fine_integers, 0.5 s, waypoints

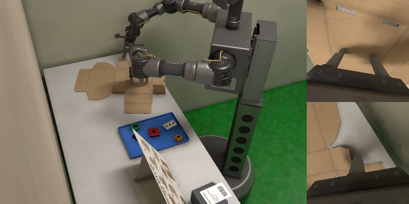R 700 -270 31, 31 2 -95, 21 -98 5, 0. L 539 -59 18, 6 -26 -97, 97 23 0, 80. Base. Camera 86 1541 1370, 16 -72 -68, -97 -23 1
69963,-27048,3148,30706,3429,4870,0,53893,-5872,1796,18201,22907,-2452,7958,0,0,0

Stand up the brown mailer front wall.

69592,-25360,3942,30704,3295,4885,2,53804,-5883,800,18331,22886,-2431,7958,-5,0,-2
